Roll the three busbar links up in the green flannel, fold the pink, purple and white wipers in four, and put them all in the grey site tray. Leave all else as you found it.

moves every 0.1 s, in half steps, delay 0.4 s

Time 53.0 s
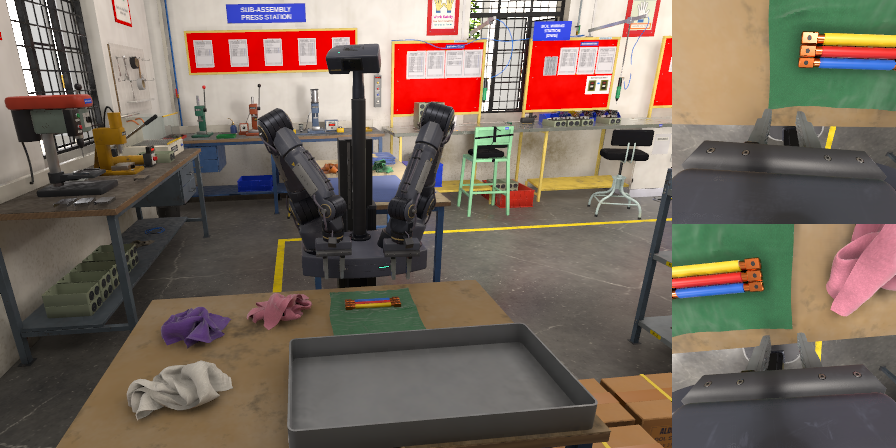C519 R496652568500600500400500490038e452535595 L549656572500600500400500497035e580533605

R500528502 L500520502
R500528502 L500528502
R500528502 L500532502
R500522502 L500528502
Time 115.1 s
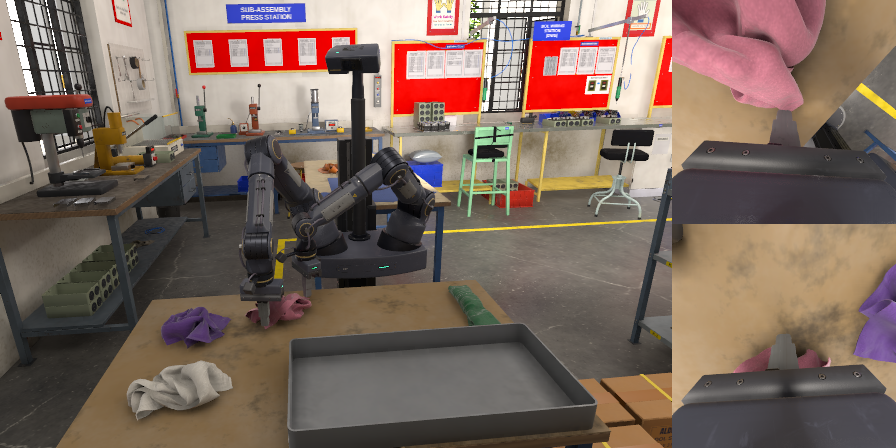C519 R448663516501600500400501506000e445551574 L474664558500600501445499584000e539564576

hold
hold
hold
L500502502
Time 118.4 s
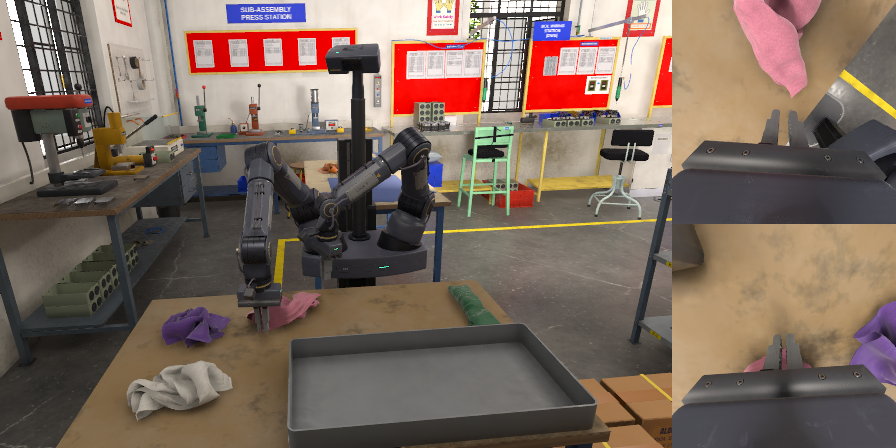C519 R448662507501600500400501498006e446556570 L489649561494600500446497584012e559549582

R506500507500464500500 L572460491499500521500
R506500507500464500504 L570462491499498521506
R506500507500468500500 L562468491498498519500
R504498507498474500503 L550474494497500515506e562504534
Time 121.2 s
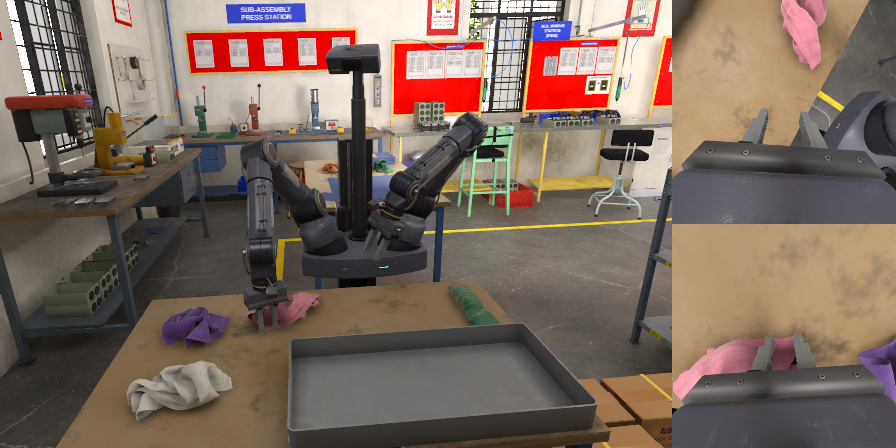C519 R450666515500600500412500452028e442554573 L524628556458591496449480584045e605542602

R500502502
hold
R500502502
hold
R500504502
R500504502500500500493
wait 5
R500504502500500500494
hold
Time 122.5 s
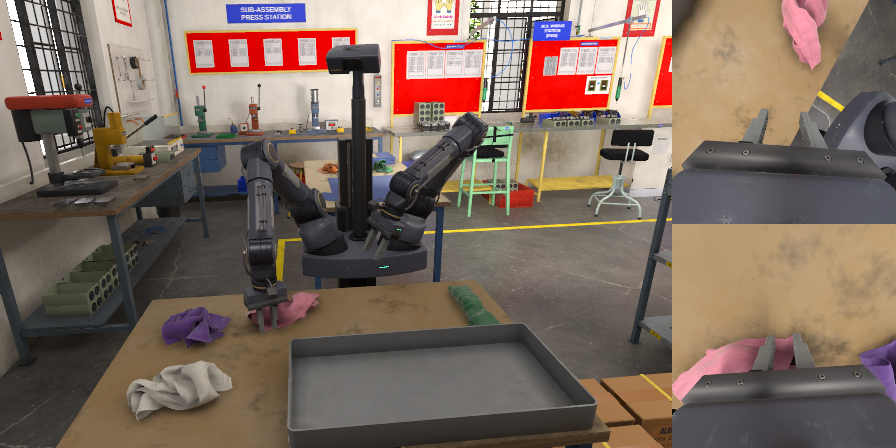C519 R450666515500600500412500453021e442555572 L524628556458591496449480584045e605542602

R500504502500500500494
hold
R501502504500500500497
R501504504
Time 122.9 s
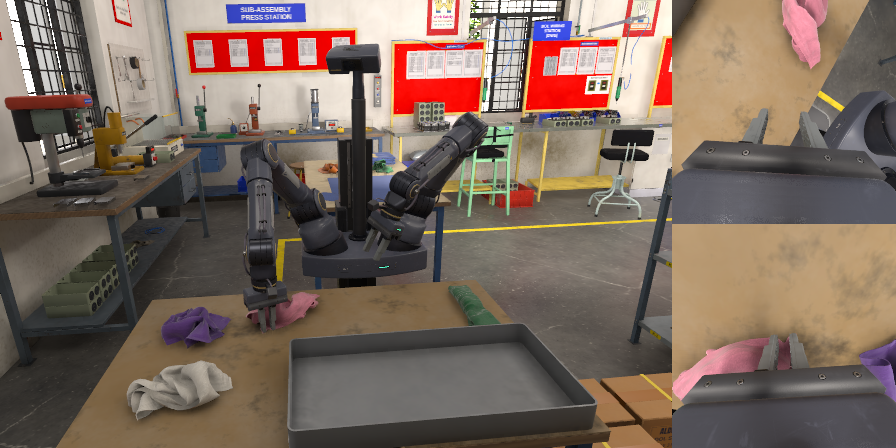C519 R450666515500600500412500453015e442555572 L524628556458591496449480584045e605542602

R500504502500500500495
hold
hold
hold
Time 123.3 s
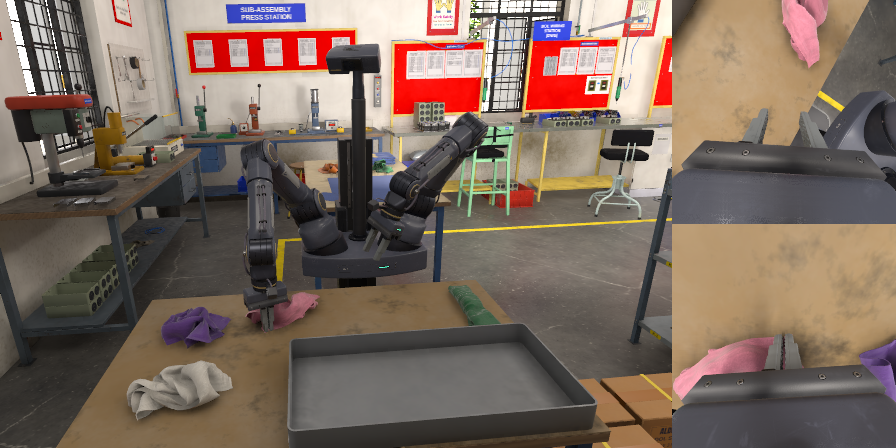C519 R450666515500600500412500453003e442555572 L524628556458591496449480584045e605542602

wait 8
R500494502
R500484502
R502472500
R502462500
R502464500
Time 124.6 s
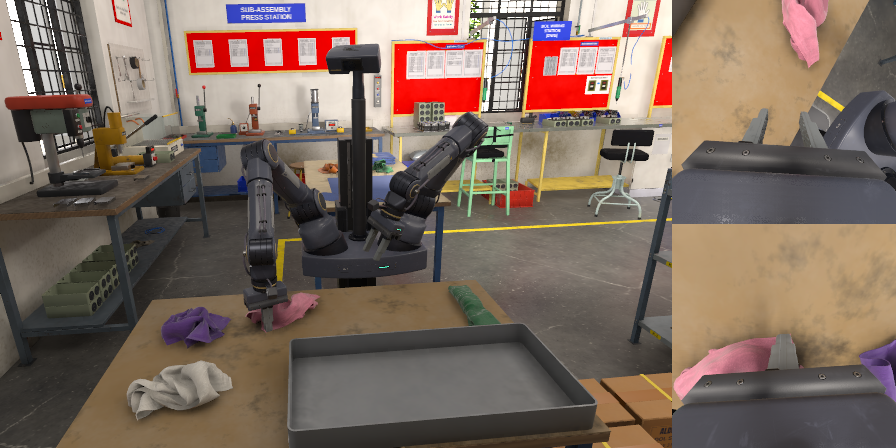C519 R450666515500600500412500453000e442555572 L524628556458591496449480584045e605542602

R500472500
R500486502
hold
hold
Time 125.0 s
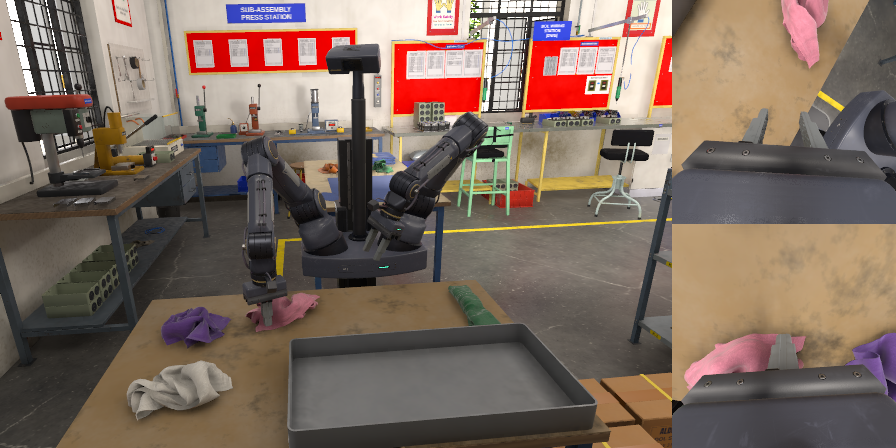C519 R450661515500600500412500453000e442552574 L524628556458591496449480584045e605542602

hold
R497490503500504498510
R491482506501508496516
R482470511502512491500
R477464514505516486524
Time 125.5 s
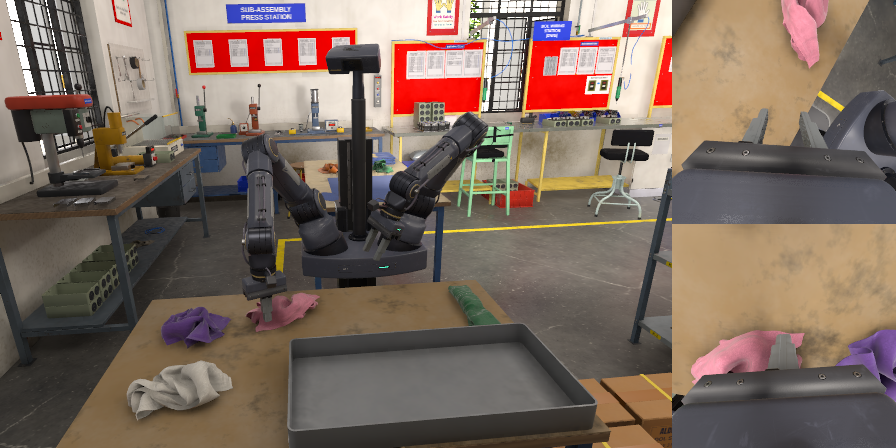C519 R450658515500600500412500453000e442551576 L524628556458591496449480584045e605542602

R471458517506520482500
R470456520505522480519
R470460522505524480500
R473468523505524480503
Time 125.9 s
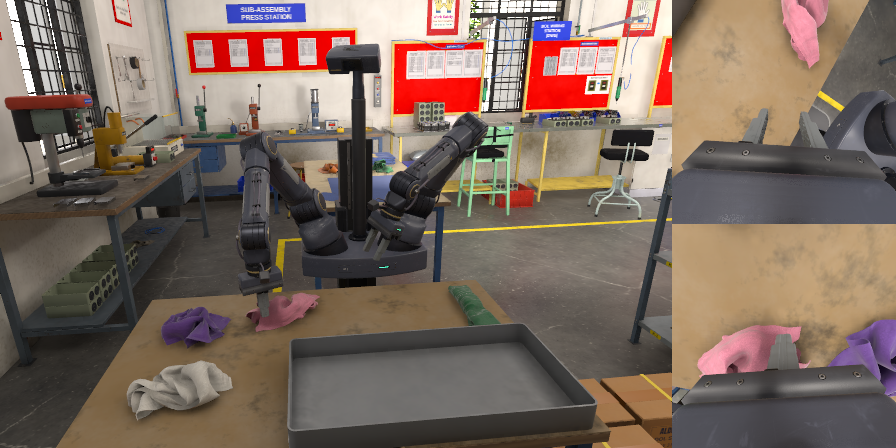C519 R448654516504600501409504458006e441550578 L524628556458591496449480584045e605542602

R479480524503524479500
R483488525501522479500
R486496526501522477500
R488500528500522475500
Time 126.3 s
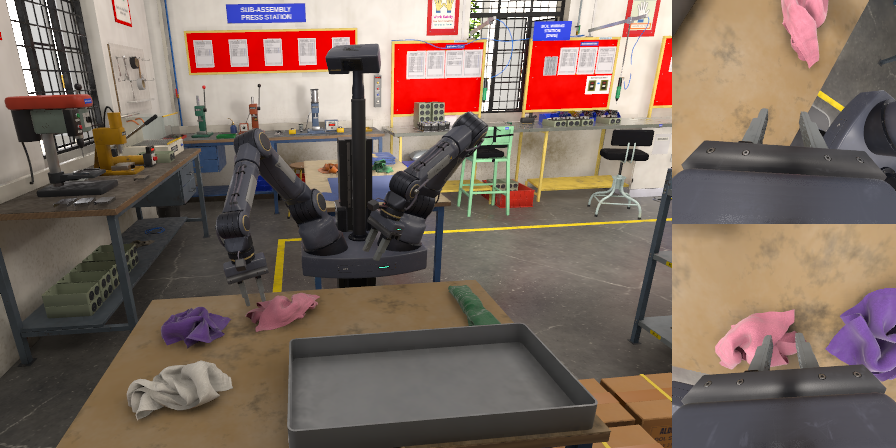C519 R442647519517599503406517472032e435548584 L524628556458591496449480584045e605542602

R489504530500524473500
R489504531499526471500
R490504533497526472500
R488504536497526470500
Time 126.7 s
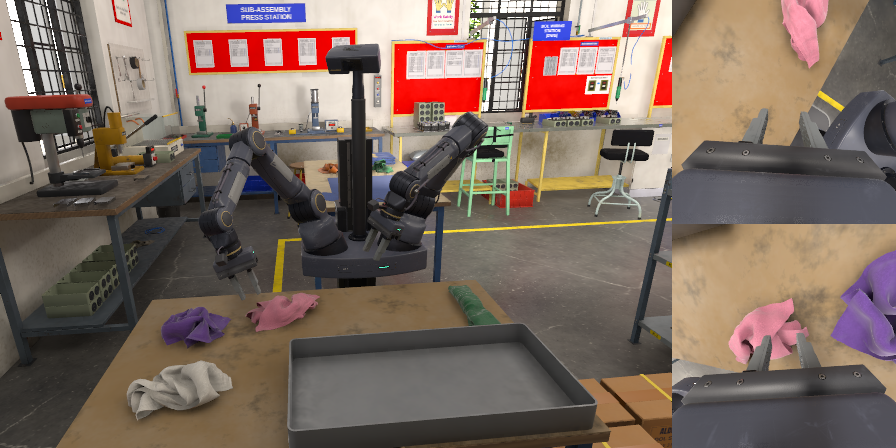C519 R438644524532595501406532487035e431547589 L524628556458591496449480584045e605542602

R490506535497526470500
R490506533497524472500
R491508531498522474500
R493508529498520476500
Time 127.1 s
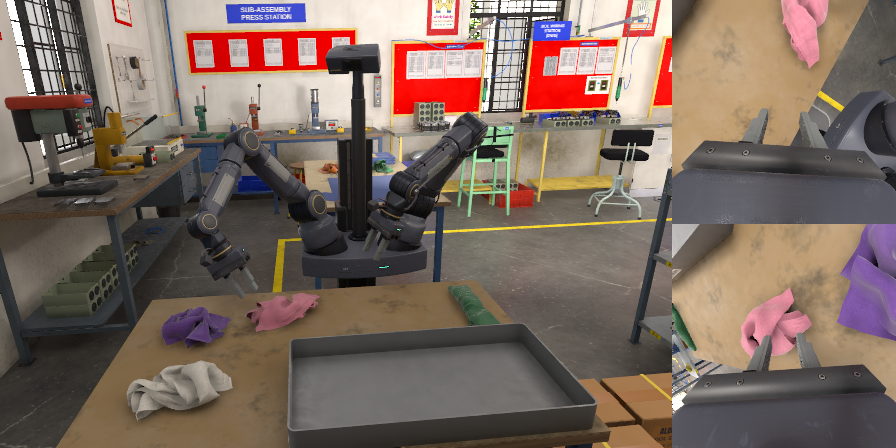C519 R435645531551585491415552505035e425548595 L524628556458591496449480584045e605542602

R495510524499518480500
R497508521498516482500
R498510517499512486500
R499510513498508492500
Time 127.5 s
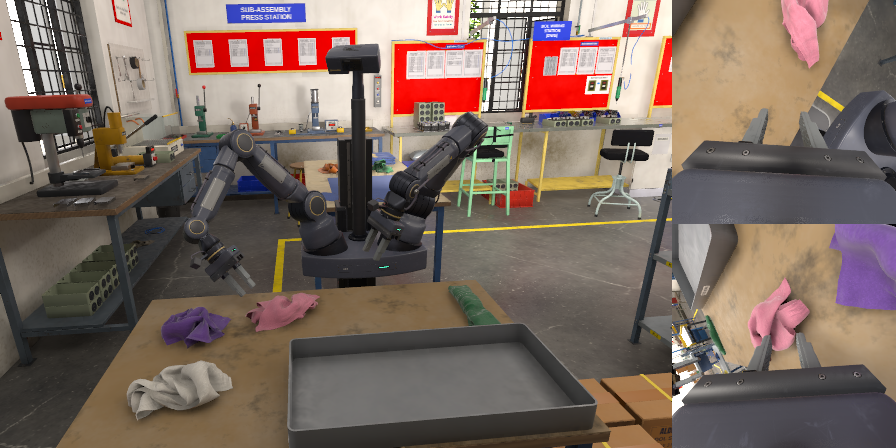C519 R433647537565574480428568517035e420549600 L524628556458591496449480584045e605542602

R505512505499504496500
R512516499
R523524492
R532528488
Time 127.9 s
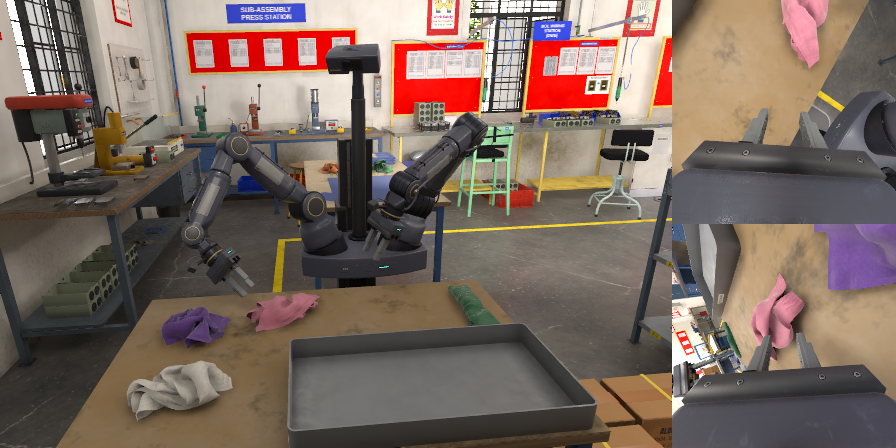C519 R432650540570565472439576524035e416552602 L524628556458591496449480584045e605542602

R538528487
R538528489
R531522491
R521514495
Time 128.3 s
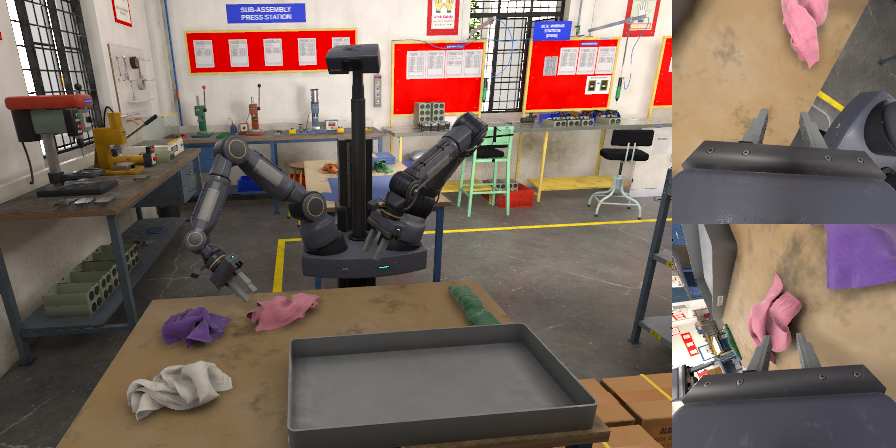C519 R435654540571564471440577524035e414554601 L524628556458591496449480584045e605542602

R512506497
hold
hold
hold
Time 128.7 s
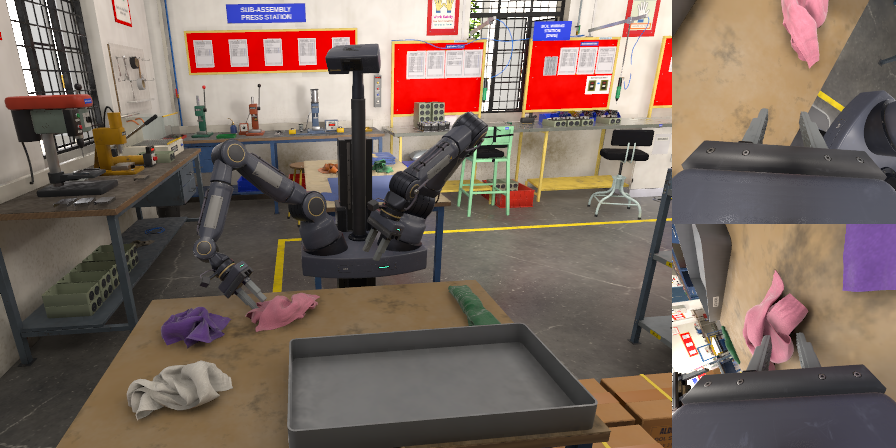C519 R442659537571564471440577524035e413557597 L524628556458591496449480584045e605542602

R500498502500500500465
hold
hold
hold
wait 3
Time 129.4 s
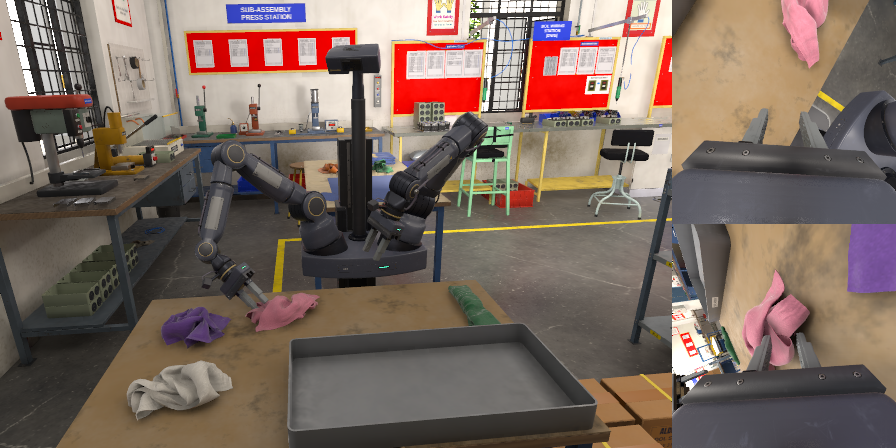C519 R443660537571564471440577524035e413558596 L524628556458591496449480584045e605542602

hold
hold
hold
hold
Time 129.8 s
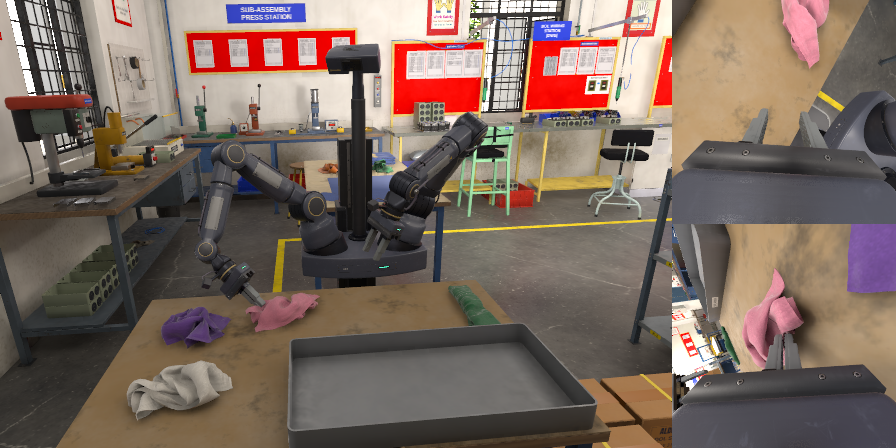C519 R443660537571564471440577524003e413558596 L524628556458591496449480584045e605542602

hold
R501490504500502502500 L504498501498502500500
R501478504501506504500 L506496501499502502500
R499462506502510508500 L510494500497504505500
R498450507502514510500 L514494499496504507500
R498438507503516512500 L518492498494506510500
R498434507505518511500 L518490498495506512500
R499432506506518509500 L517490496497506511500
R501432504508516506500 L517492494495506512500
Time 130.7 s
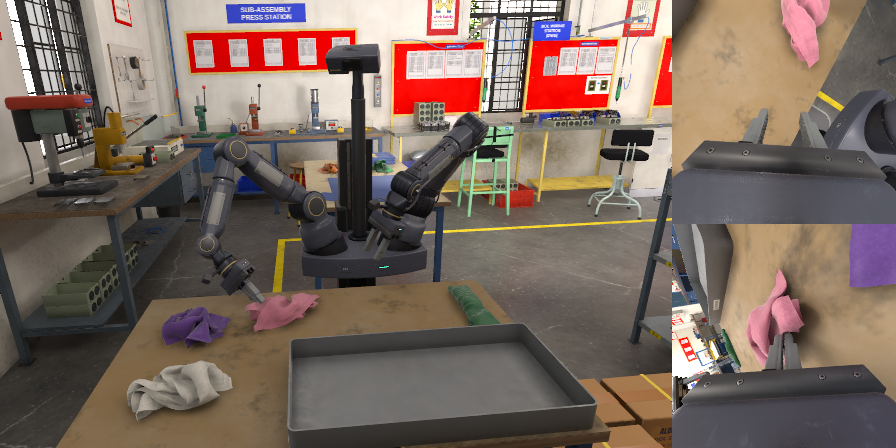C519 R442656537568566469439575527002e416553599 L525628555456590496451480585045e606542603

R503432503512514505500 L515492492495508512500
R506432501515514503500 L515492494493508512500
R514430499519514502500 L515492492491508513500
R522426497525514502500 L517492492491508514500
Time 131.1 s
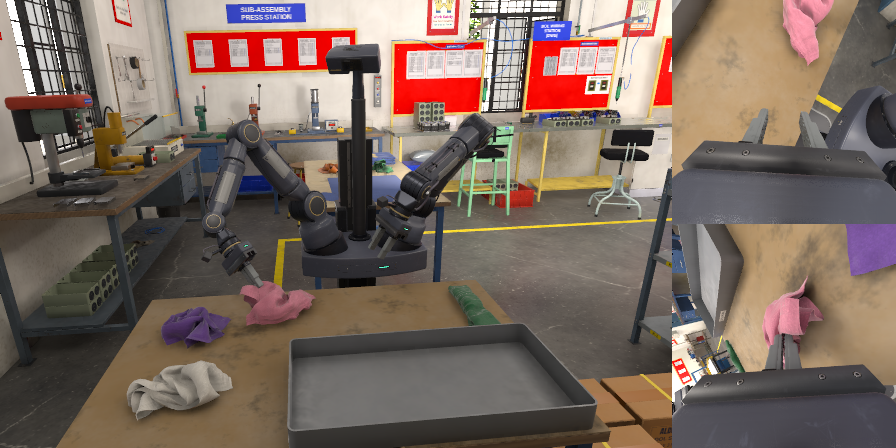C519 R442643538558572463438569537002e425542608 L528626554450586494456480587045e611543605

R528422497531514501500 L516492490491510514500
R532422496535514500500 L516492488489510515500
R534420496537514499500 L515492486488512517500
R536422495537512501500 L516492488488510517500
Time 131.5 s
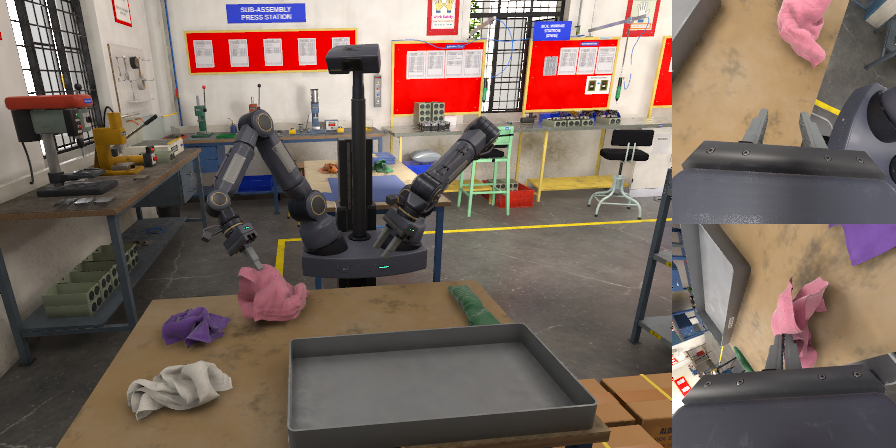C519 R442631538553577464440564548002e434535615 L531625553443582494462481590045e616546607

R540420494537514501500 L516492488488510517500
R542422494535514500500 L512492489487510515500
R540424494533514500500 L509492487489510515500
R538428495529514501500 L509492487492508516500
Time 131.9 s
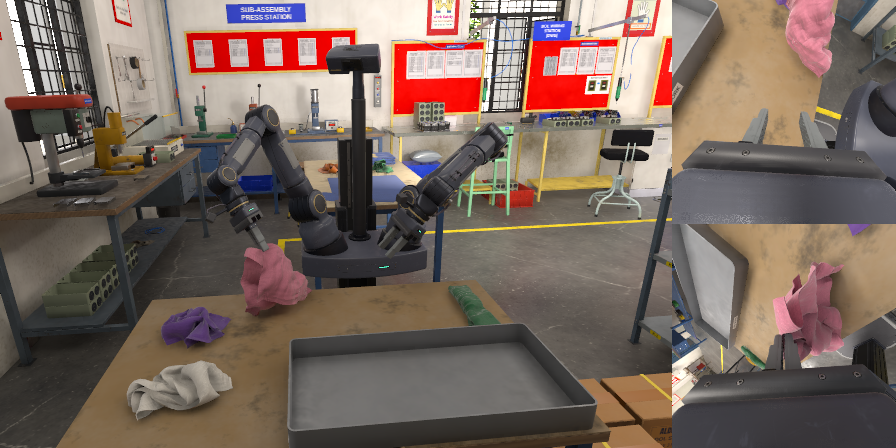C519 R449614537550584479446549568003e438532618 L534623550433574492471484594045e624552607

R536432497523514503500 L507492488492506516500
R535436500519514502500 L504492491491504514500
R535436500515516503500 L502494493493504512500
R535436500512516505500 L502494491493502512500
